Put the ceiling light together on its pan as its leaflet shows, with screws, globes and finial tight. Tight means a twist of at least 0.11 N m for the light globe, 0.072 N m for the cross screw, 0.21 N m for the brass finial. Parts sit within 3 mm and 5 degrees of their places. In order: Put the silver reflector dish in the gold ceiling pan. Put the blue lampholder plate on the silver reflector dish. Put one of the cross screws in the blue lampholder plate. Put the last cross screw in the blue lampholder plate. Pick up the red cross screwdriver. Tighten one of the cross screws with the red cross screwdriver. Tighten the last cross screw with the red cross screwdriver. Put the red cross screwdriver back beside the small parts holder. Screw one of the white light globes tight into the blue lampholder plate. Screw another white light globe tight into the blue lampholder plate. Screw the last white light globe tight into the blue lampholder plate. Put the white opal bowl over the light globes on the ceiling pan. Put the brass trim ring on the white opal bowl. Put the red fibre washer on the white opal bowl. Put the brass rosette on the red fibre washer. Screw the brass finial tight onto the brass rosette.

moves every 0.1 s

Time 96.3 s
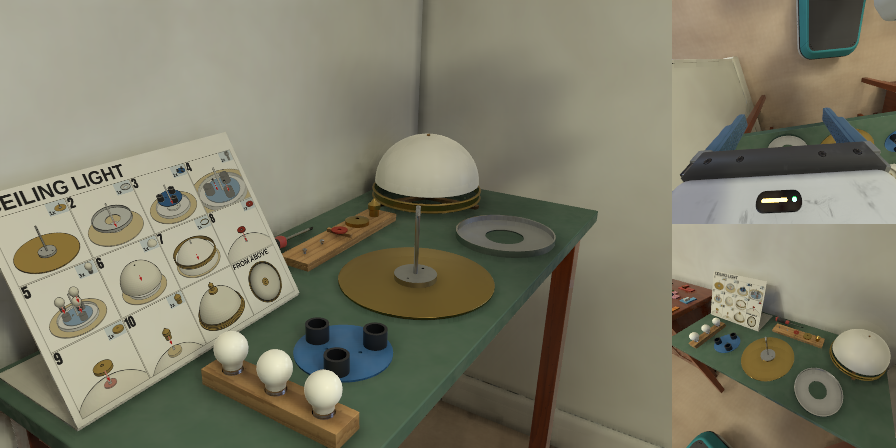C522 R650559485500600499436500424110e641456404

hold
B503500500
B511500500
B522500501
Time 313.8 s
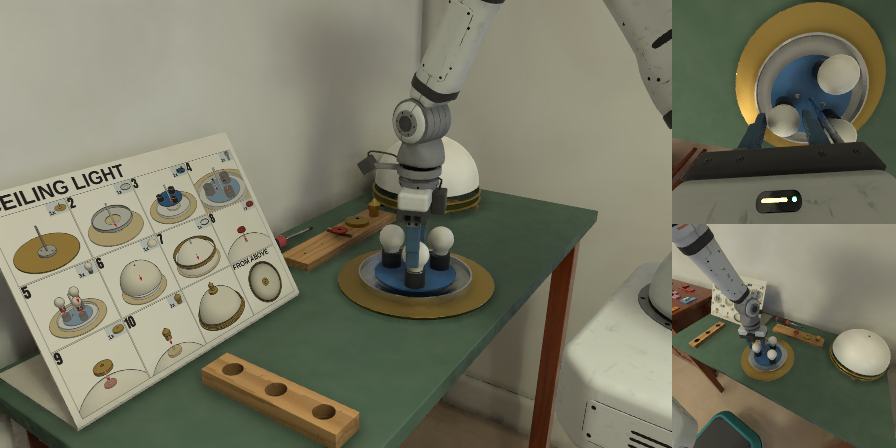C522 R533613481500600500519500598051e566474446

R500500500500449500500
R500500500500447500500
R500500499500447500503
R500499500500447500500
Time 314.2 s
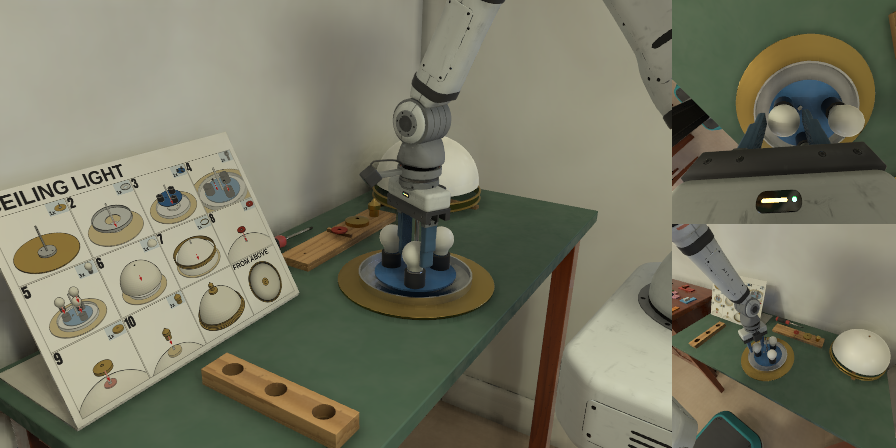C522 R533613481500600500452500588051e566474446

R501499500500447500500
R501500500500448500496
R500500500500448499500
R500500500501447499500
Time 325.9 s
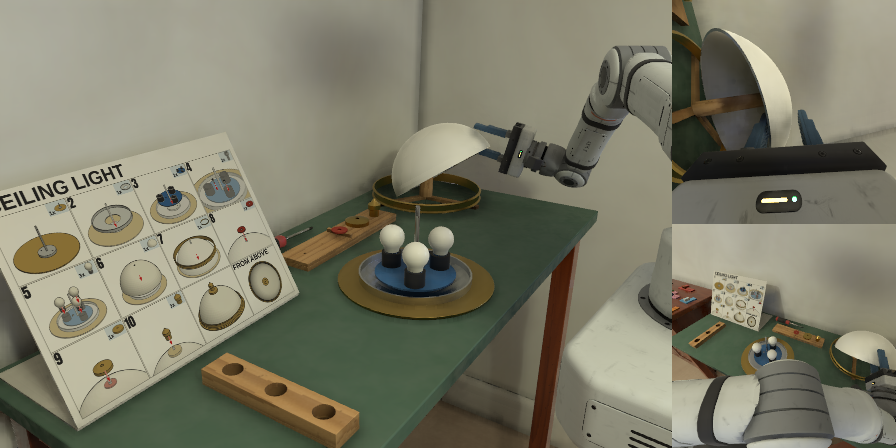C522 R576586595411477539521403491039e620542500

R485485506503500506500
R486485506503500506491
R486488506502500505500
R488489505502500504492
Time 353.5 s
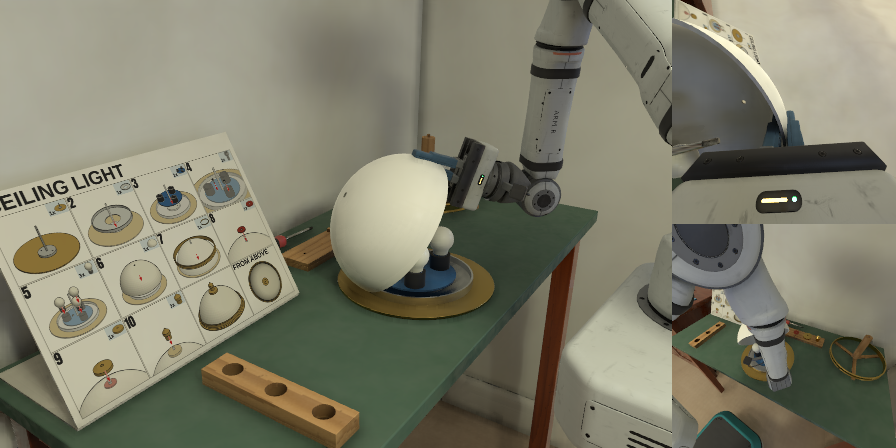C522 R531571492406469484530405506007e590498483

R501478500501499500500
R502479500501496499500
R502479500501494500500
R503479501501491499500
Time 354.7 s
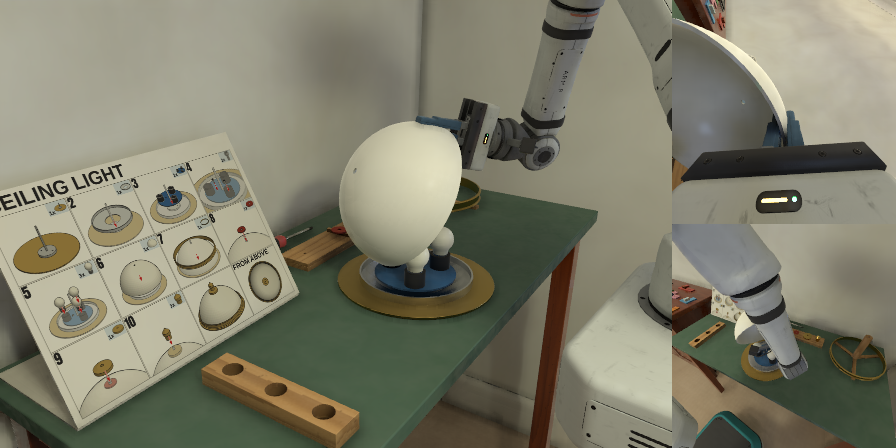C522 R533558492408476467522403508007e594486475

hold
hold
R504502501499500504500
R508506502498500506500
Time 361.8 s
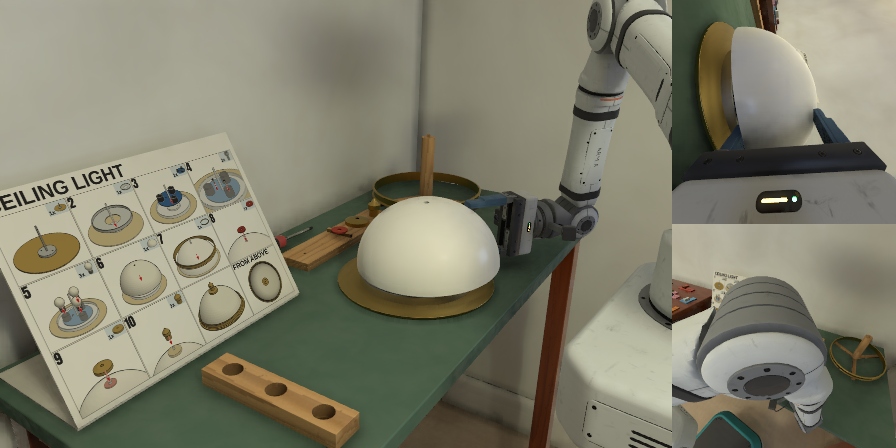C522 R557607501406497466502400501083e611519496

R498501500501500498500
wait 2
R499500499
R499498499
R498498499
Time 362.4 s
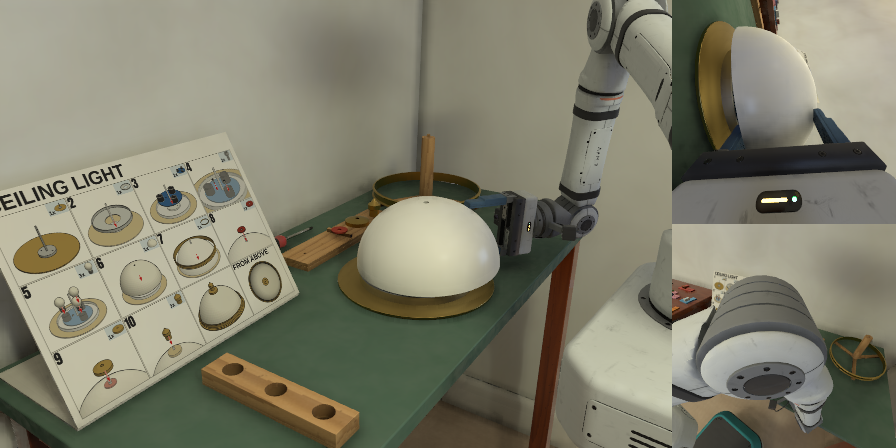C522 R557607501406498466502400500083e611519496

R495499499
R494501498
R493501498
R494501498
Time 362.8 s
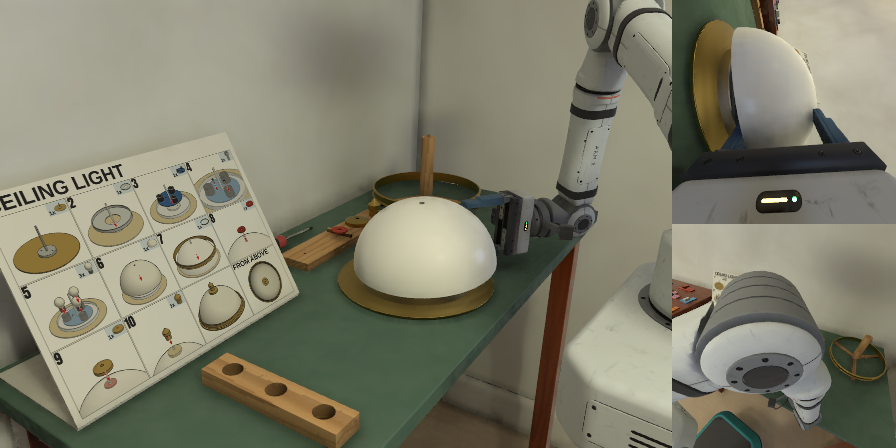C522 R555607500406498466502400500082e610518496

R494501498
R495501498
R495501498
R497499499500500499500
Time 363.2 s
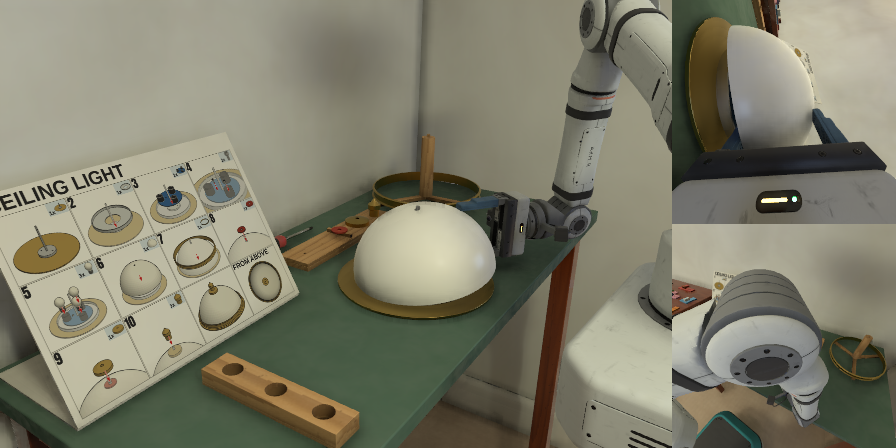C522 R553608499406499466501400500081e608518496

hold
hold
R505499501501500498503
R511501503502500495506
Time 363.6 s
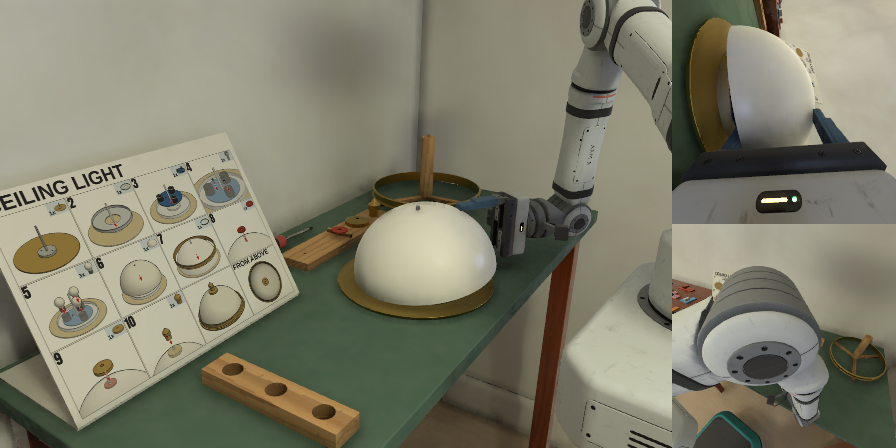C522 R553608499406500466500400500081e609518495

R516502505502500494500
R516503506502500494500
R510504504502500494500
R505506502502500495500
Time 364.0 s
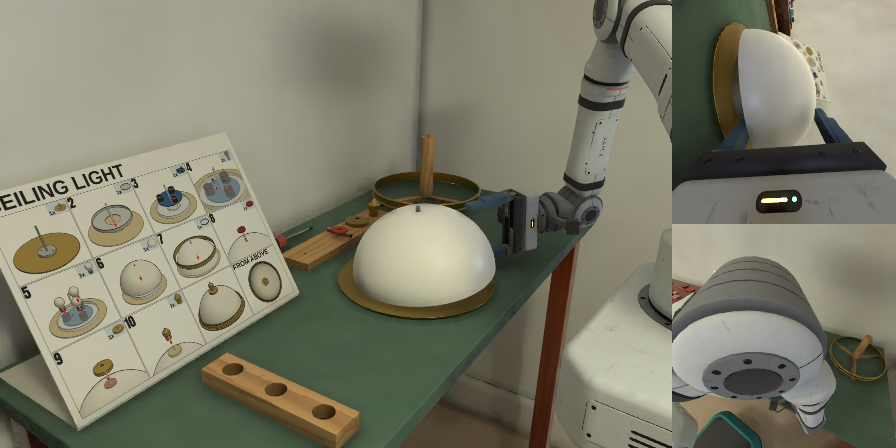C522 R559609501406509466492400497087e613515494

R501508500502500496500
R498509499502500496503
R497508499501500496503
R498507499501500497496
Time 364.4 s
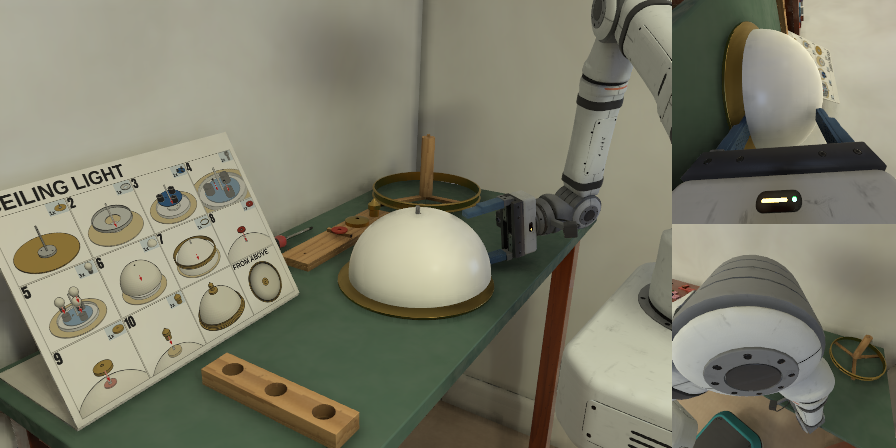C522 R558613501407515467486401495090e612515494

R499505499
R499502499500500499491
R498500499
R498499499500500500508
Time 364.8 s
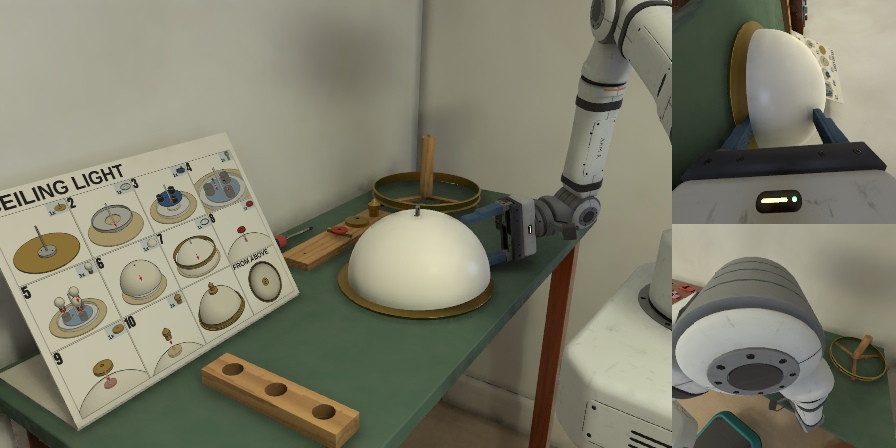C522 R558614501407517467484402494082e612515494

R500497500
R501495500500500501518
R503494501
R505496502
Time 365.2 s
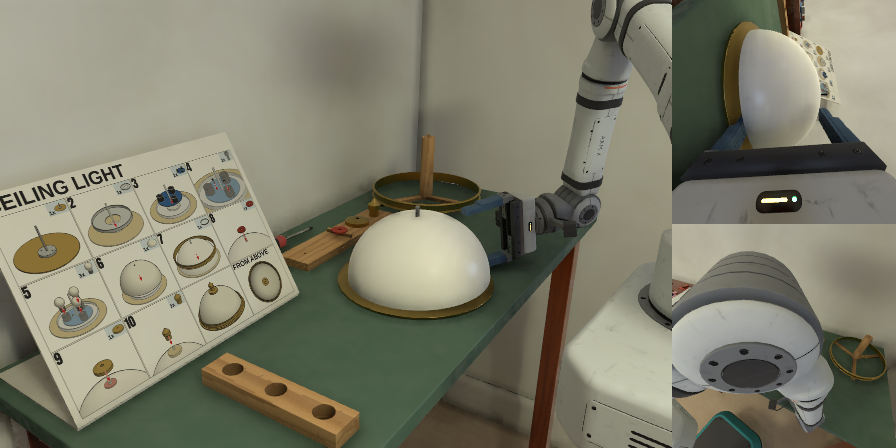C522 R558612501407516467485401494100e612514494

R505498502
hold
hold
hold
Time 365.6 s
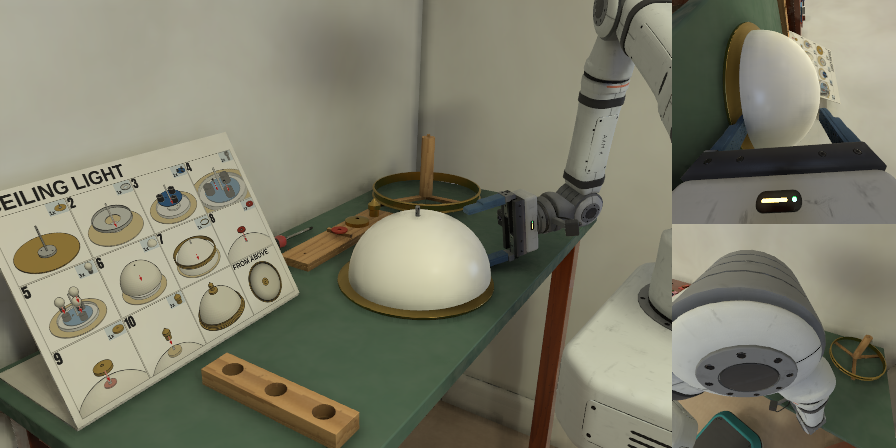C522 R559612501407516467485401494100e613514494

R503498501
R505498502
R507499502
R507499502
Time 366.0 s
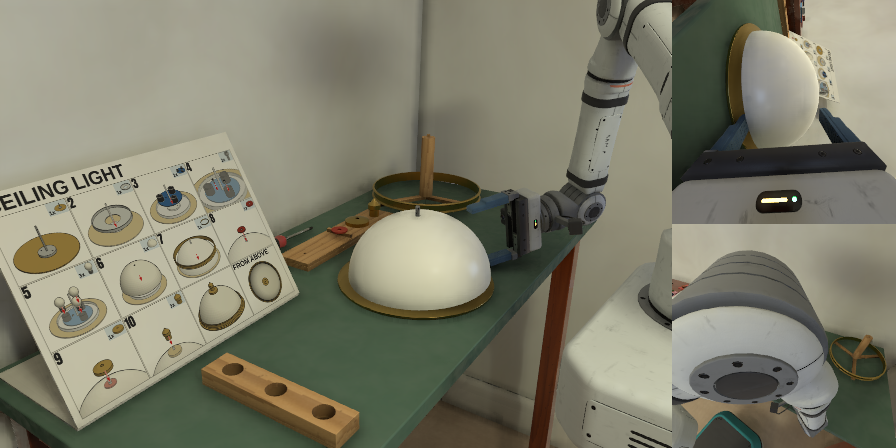C522 R561612502407516467485401494100e614514494

R506499502
R505499501
R504499501
R505499502
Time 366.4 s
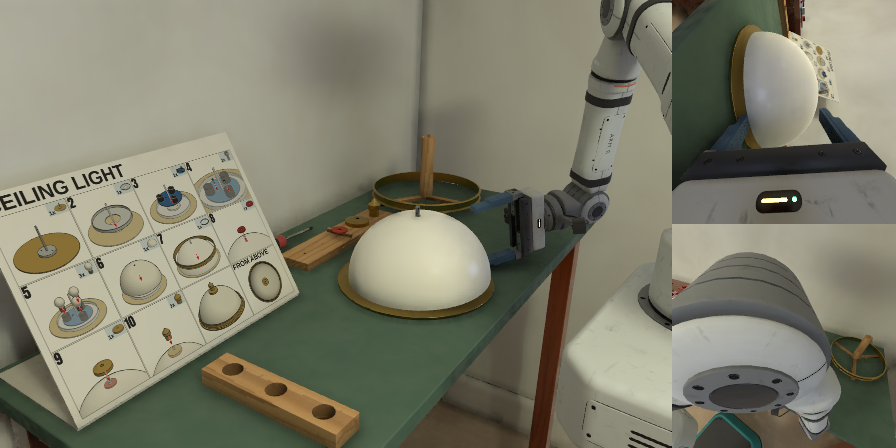C522 R563612503407516467485401494100e615514494

R507498502
R508498503
R509497503
R510497503
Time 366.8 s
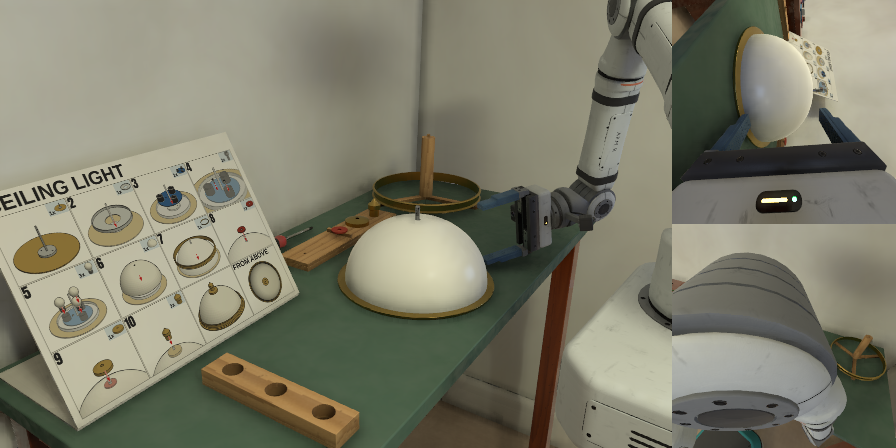C522 R566611504407517467485401494100e617513493

R508498502
R503499501
hold
hold
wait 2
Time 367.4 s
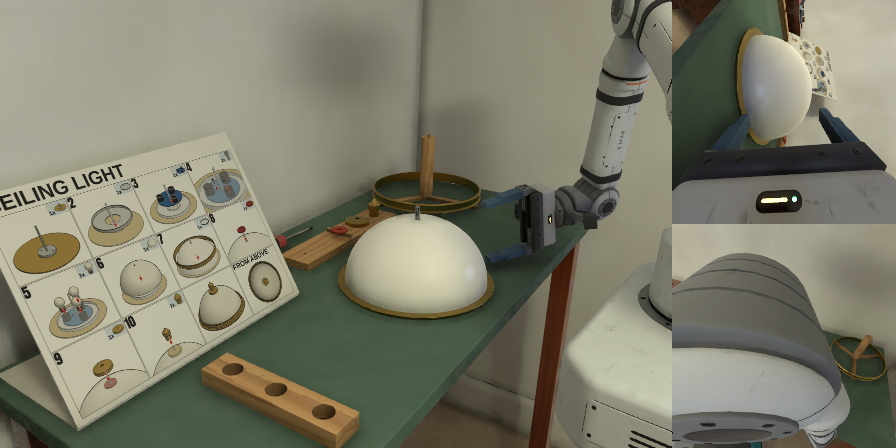C522 R568610504407517467485401494100e619513493

R499500500
hold
R499501500
hold
hold
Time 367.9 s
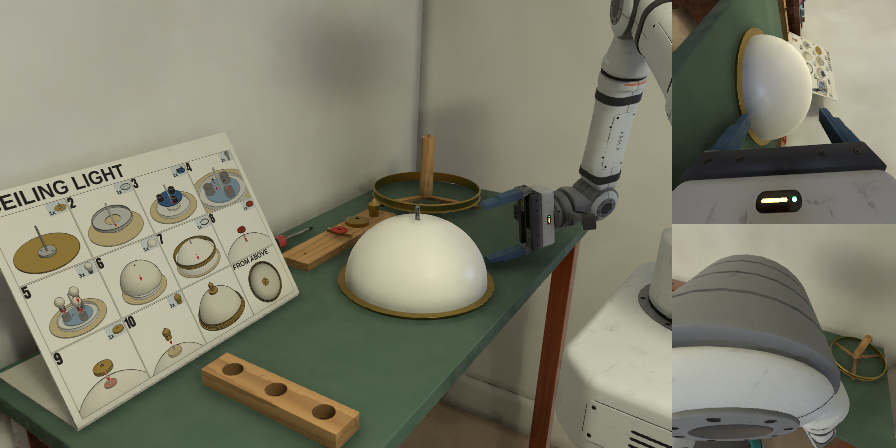C522 R567611504407517467485401494100e619513493

hold
R504485501
R508472504501499499496
R507473511505495496500
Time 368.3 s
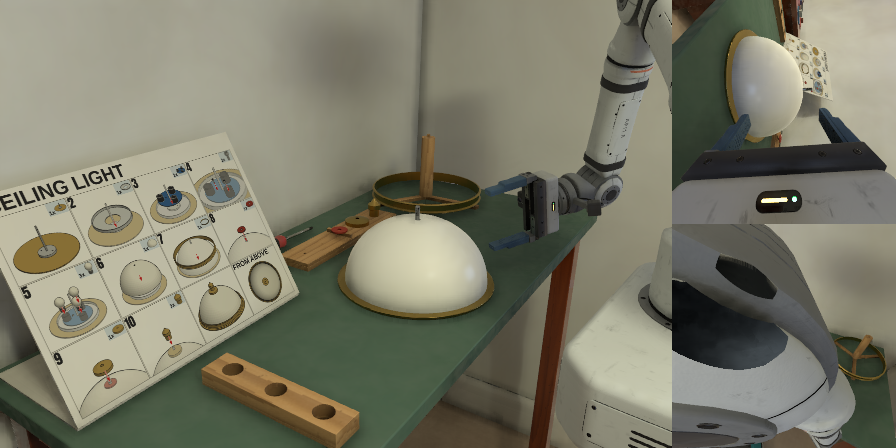C522 R569603506408518466483402492096e619508491

R501483520509489493483
R494497533516481488500
R490508544522474483483
R488513551526471480500
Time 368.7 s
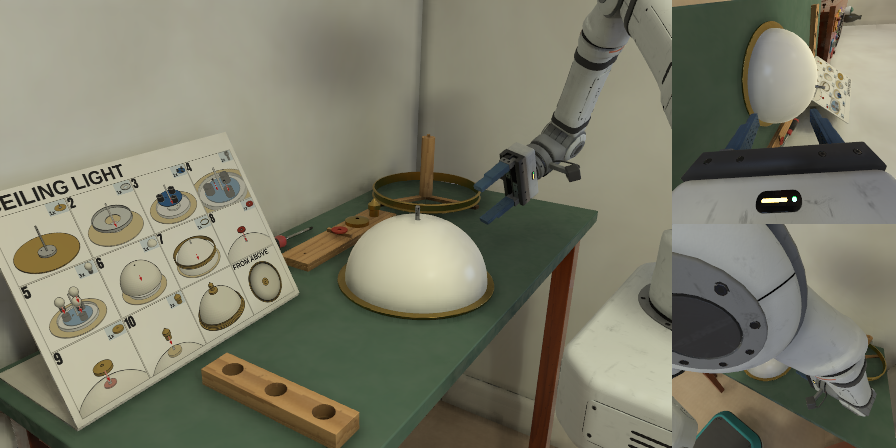C522 R567603521428547448472413460070e611505490

R487515554528471480484
R488514555530472481500
R488514556531473482483
R488513558532474483500
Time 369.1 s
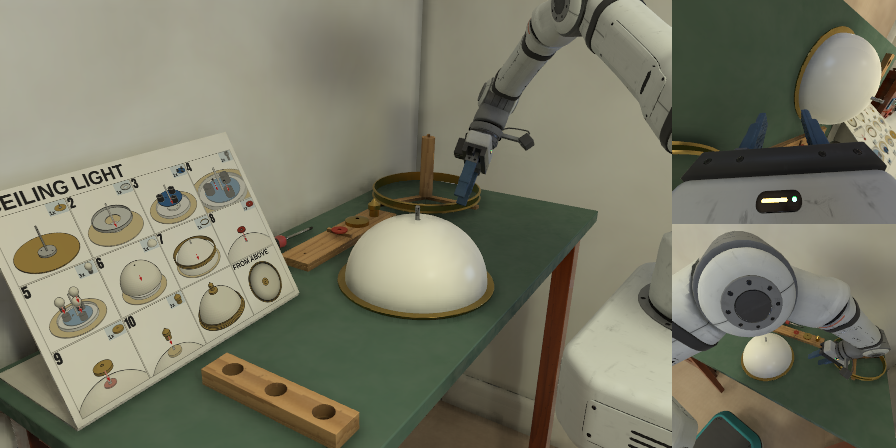C522 R562609545467584456478448418045e596512492

R488513560533475484483
R488512560534476485500
R488513555532477486495
R491518539523484490500
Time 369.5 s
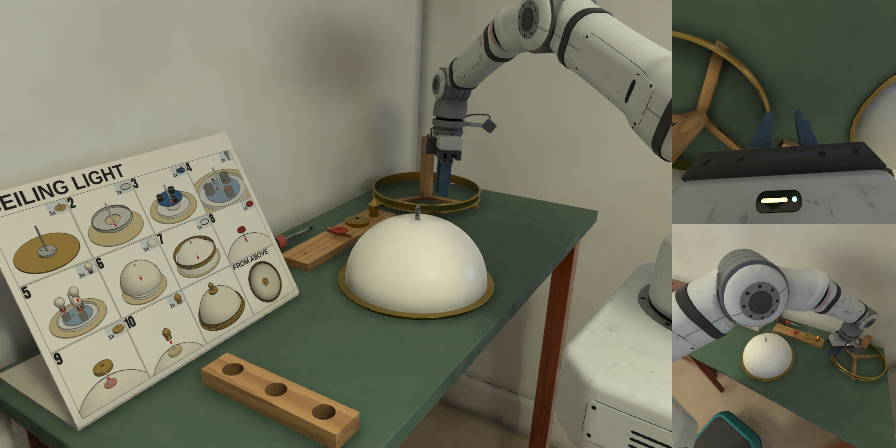C522 R557614569496600493504493400030e584518492

R495523522513491495500
R499517509
R500507502502499499500
hold
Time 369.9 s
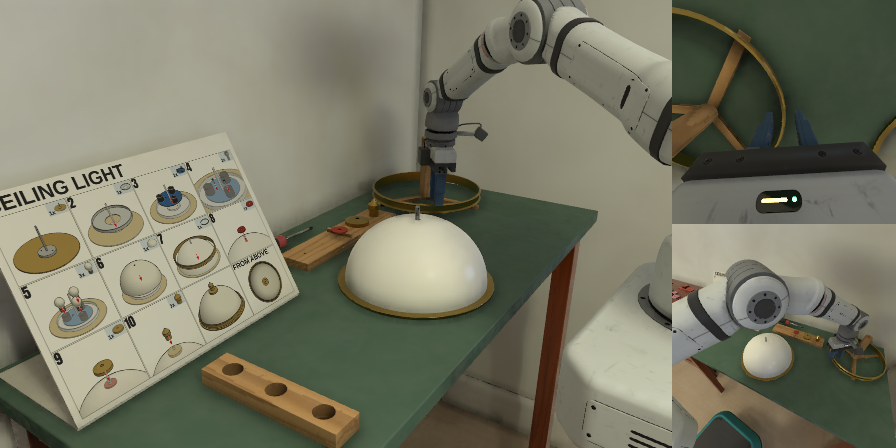C522 R556620573500600500509500400030e581522493

hold
hold
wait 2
R503506501500500500494
R505512502
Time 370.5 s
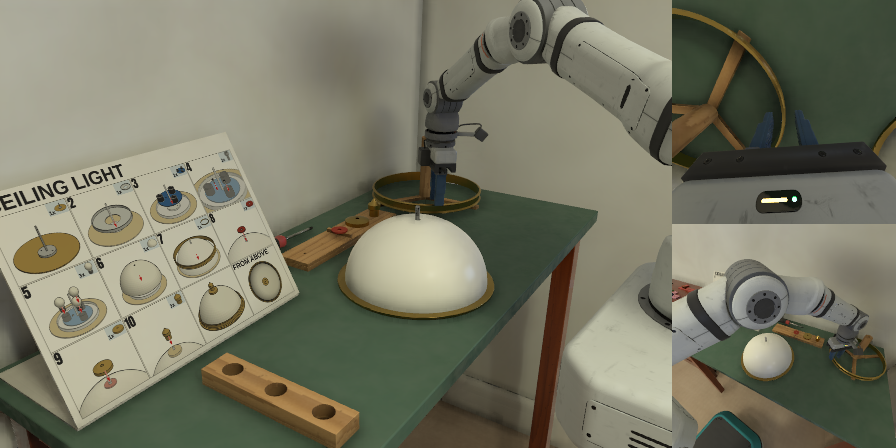C522 R556621573500600500509500400030e581522493

R504514501
R502513500
R500510500
R500508500
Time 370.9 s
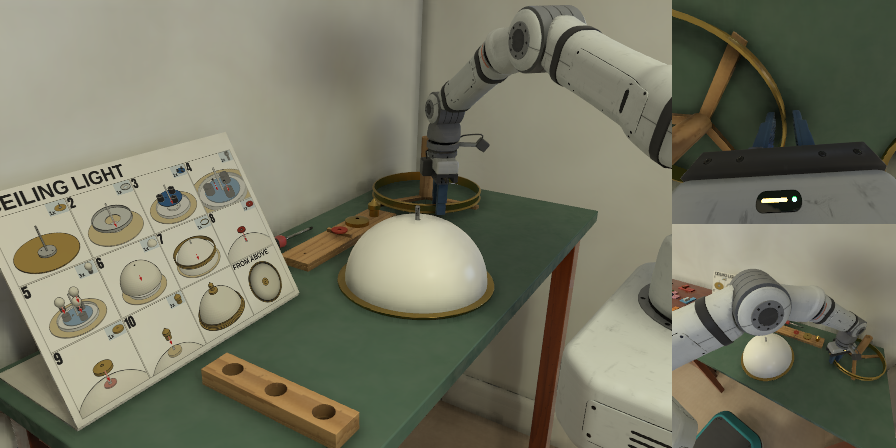C522 R557626573500600500509500400024e581526494

hold
hold
R500500500500500500476
hold
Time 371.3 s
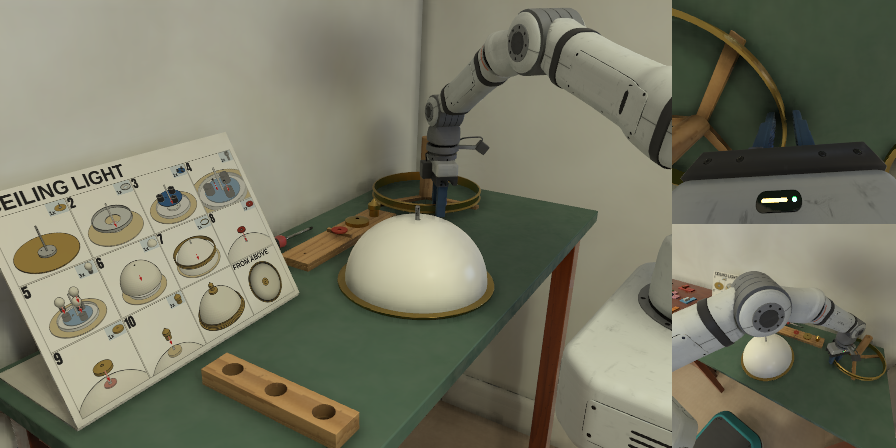C522 R557628574500600500509500400024e581527494

hold
hold
hold
hold
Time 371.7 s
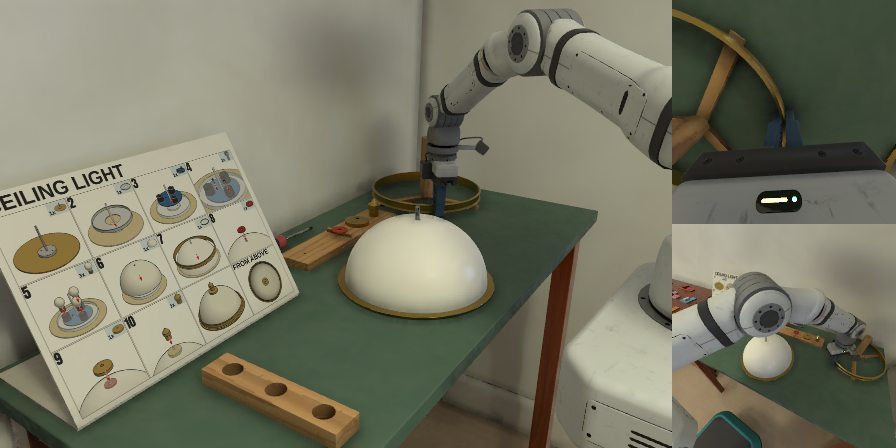C522 R557628574500600500509500400004e581527494

hold
hold
R500496500
R500491500
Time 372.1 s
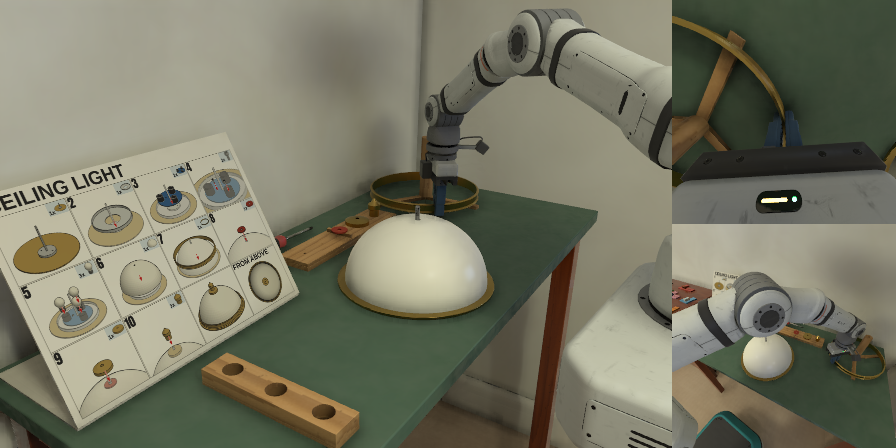C522 R557627573500600499509499400004e581527494

R500483500
R500475501
R501465501
R500457501
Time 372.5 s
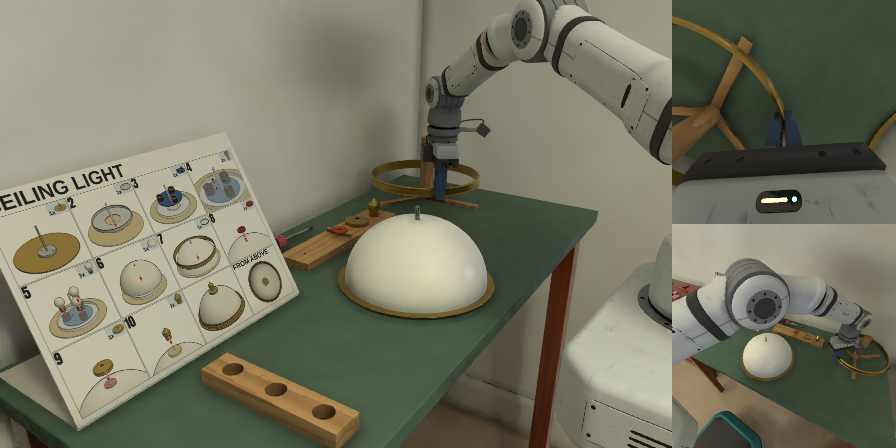C522 R558616573500600498509498400004e582521493

R500452501
R500450500
R499452497502501501500
R497456492502502501500
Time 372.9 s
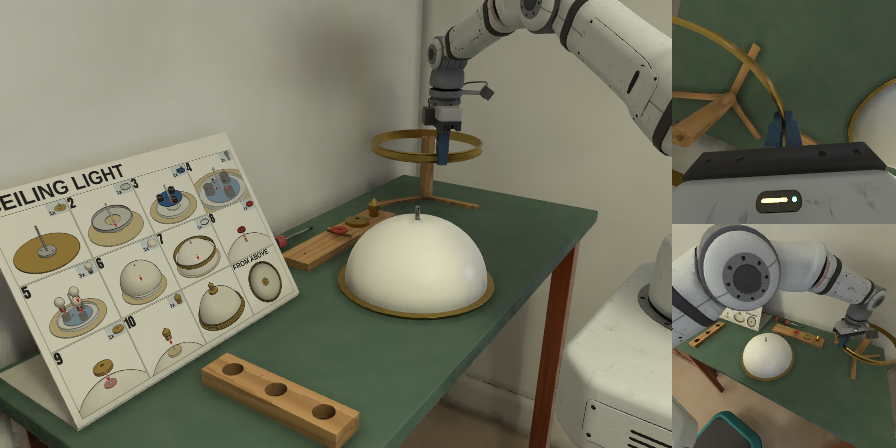C522 R557598573499600499508499400004e583510489

R495463486502503500500
R492469482502503500500
R490475476501504500500
R489480471501505500500
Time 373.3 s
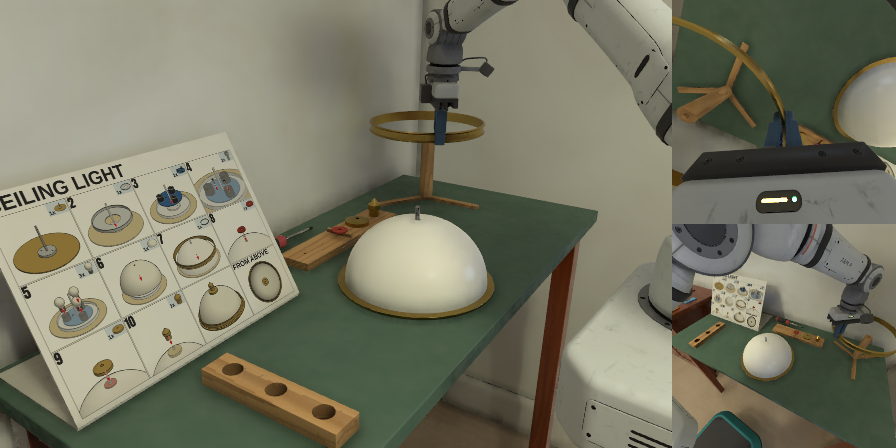C522 R554584563500600499502499400004e582498481

R487486466501506500500
R485491462501507500500
R484496458501507500500
R483499455502508500500
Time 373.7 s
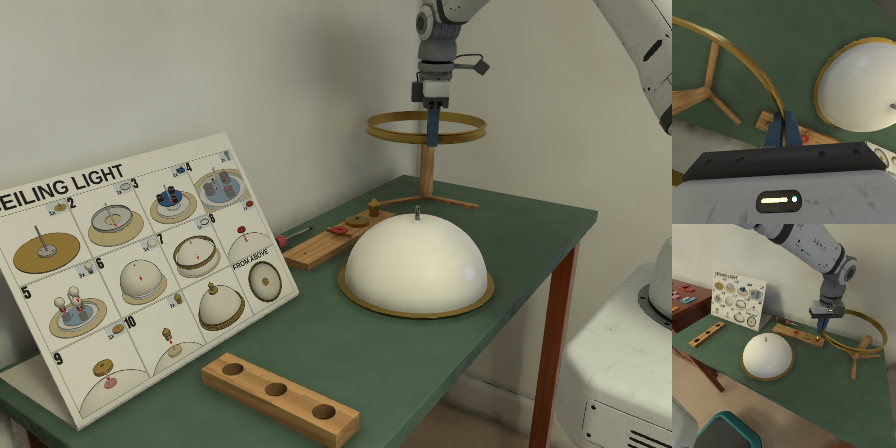C522 R548581549500600499492499400004e581485470

R482500453502508500500
R481501452501508501500
R481502452500509501500
R482502453501509500500
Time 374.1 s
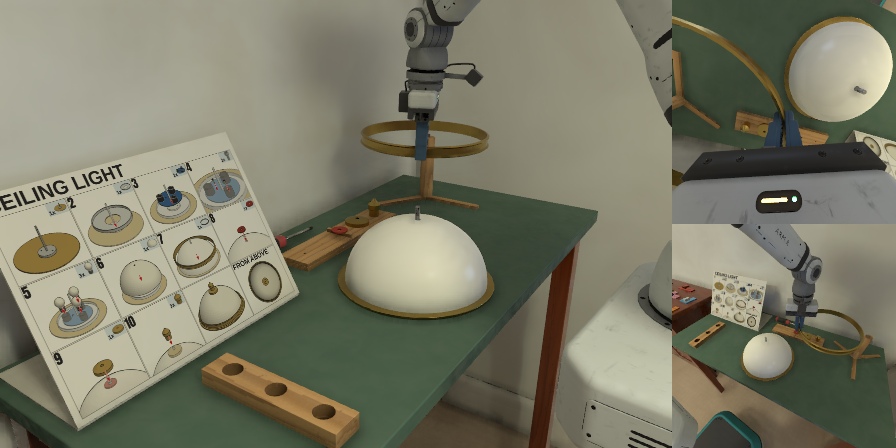C522 R540583528499600499479499402004e578476458

R482502452501508500500
R482502452501508500500
R482502452501508500500
R481502452501508500500
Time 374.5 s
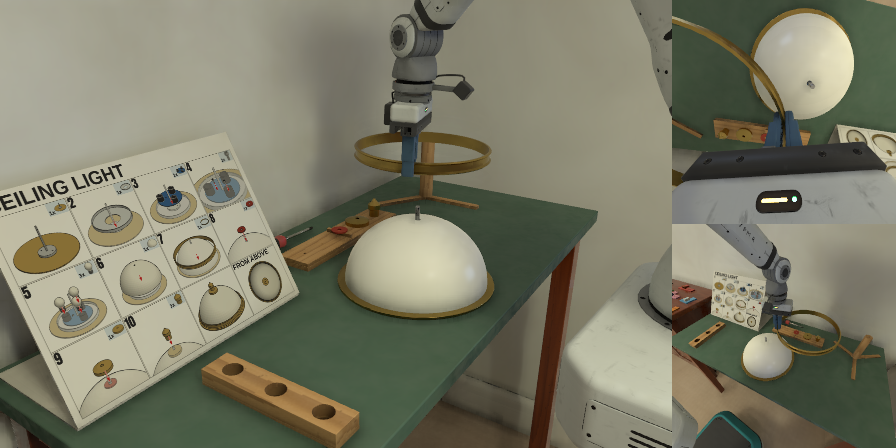C522 R532584507499600500466499406004e576469447

R481502452501508499500
R482502452501509499500
R482502452501509500500
R482503453500508500500
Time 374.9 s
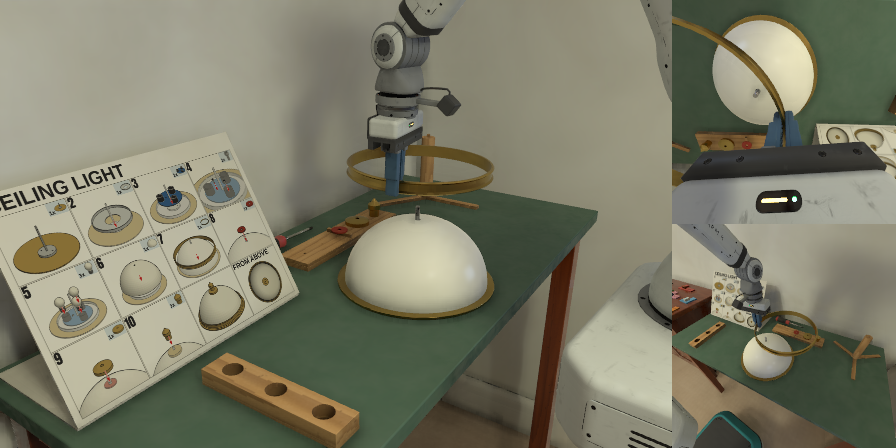C522 R523586484499600500451499413004e574465437

R484506457500507500500
R486510463501506500500
R489514471501505500500
R492519479501504499500
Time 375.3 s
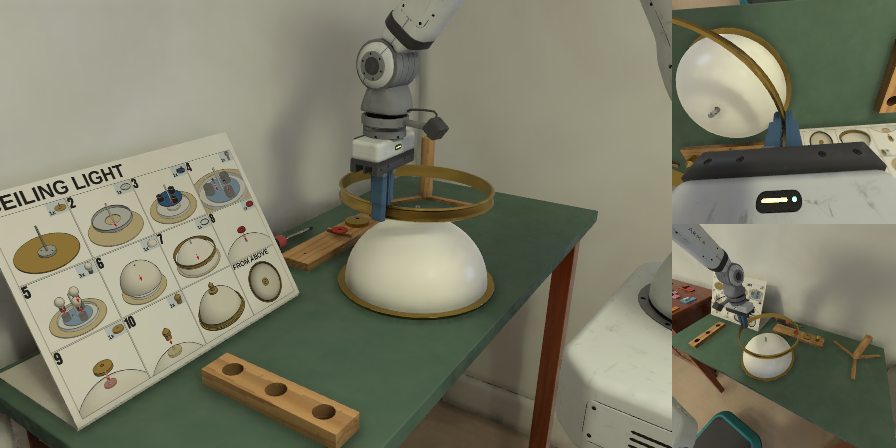C522 R518591469498600499444498417004e570465431

R495526488
R498530494
R500532498
R501531500
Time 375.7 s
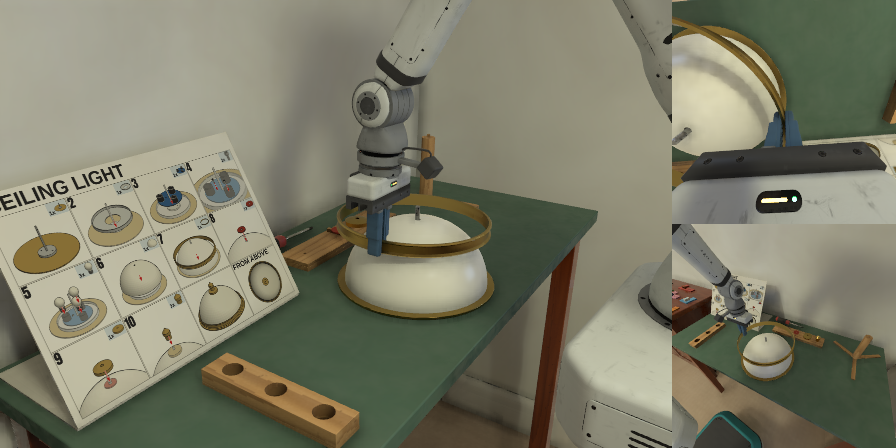C522 R516605466498600499443498418004e562470434

R501519501
R501505501502501499500
R501498500
hold
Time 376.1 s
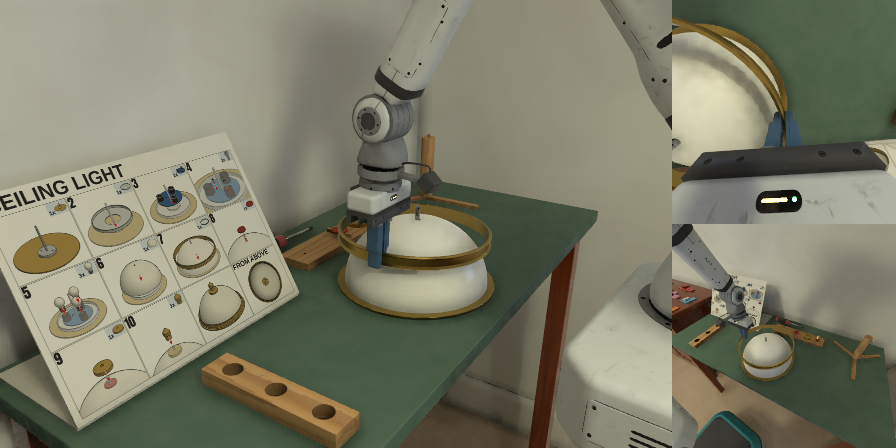C522 R517609466498600499442499418004e559473436

hold
hold
R501498500502500498500
hold
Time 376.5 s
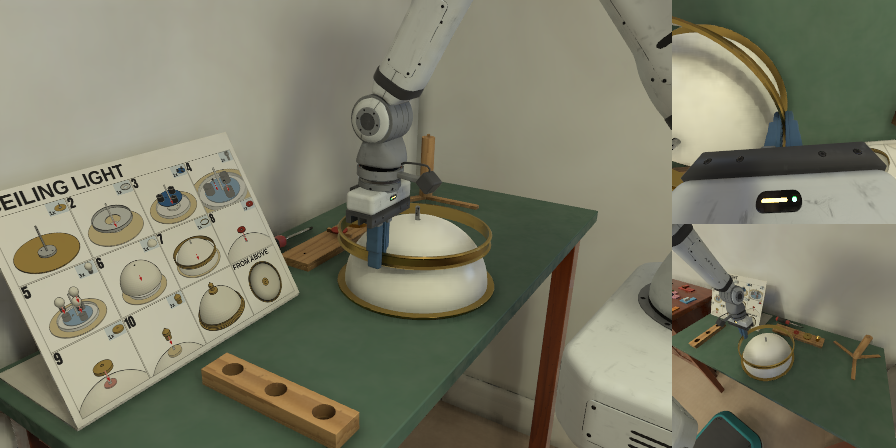C522 R517609466499600500442500418004e559473436

hold
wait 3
R501498501
hold
hold
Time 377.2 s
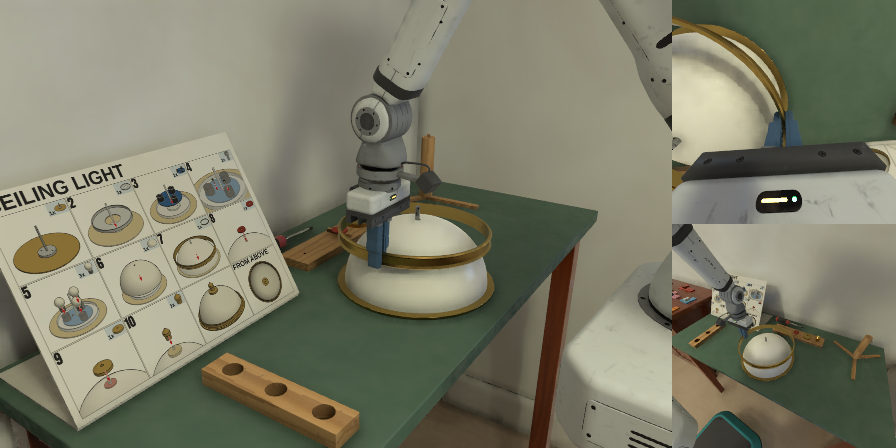C522 R517608466499600500442500418004e559473436

hold
R504503500496500503500
R506507501492500506500
R506509503493500505500
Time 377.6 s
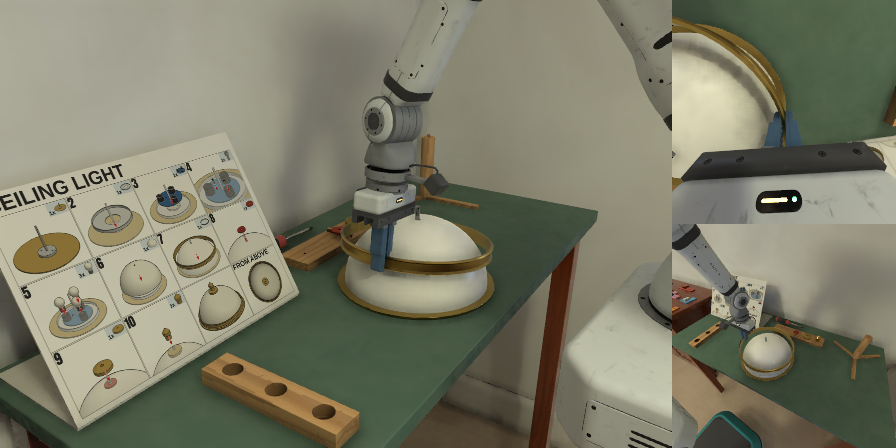C522 R518611467493599491443488419004e560473439

R504510502497500503500
R502510500499500501500
R502510501499500501500
R501508501
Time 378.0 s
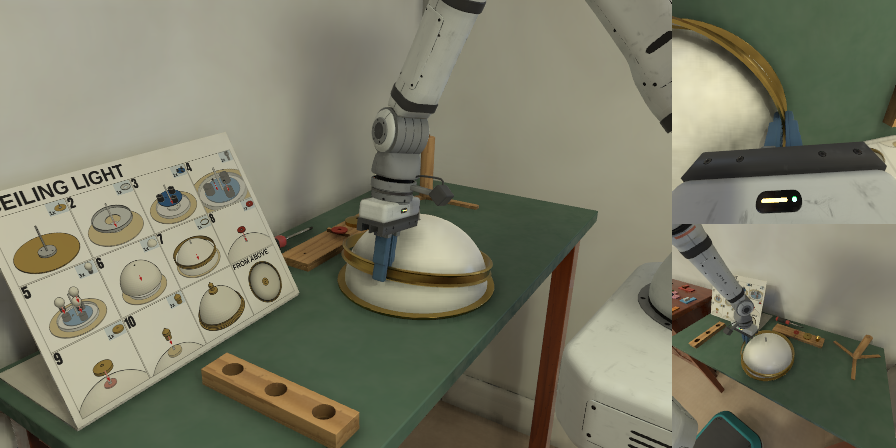C522 R518615467489598486444482419004e559476444

R501506500
hold
R502504501
hold
hold
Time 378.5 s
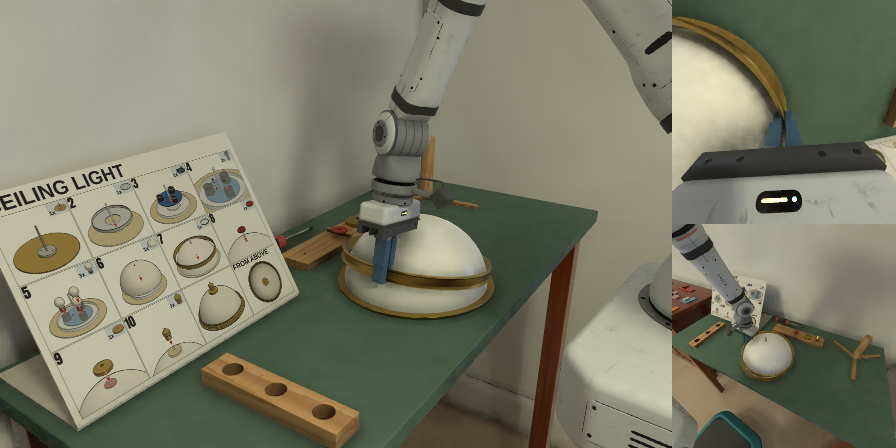C522 R518616467489598486444482419004e559477445

R501504500500501499514
R501504500500501499507
R501504500
R502503501
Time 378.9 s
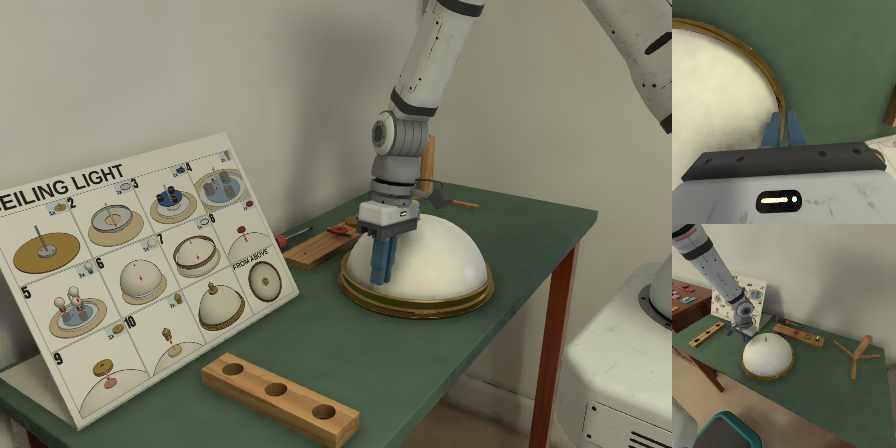C522 R518616466489598486443482420010e559477445

R501501500
R501498500
R502494500
R502488501
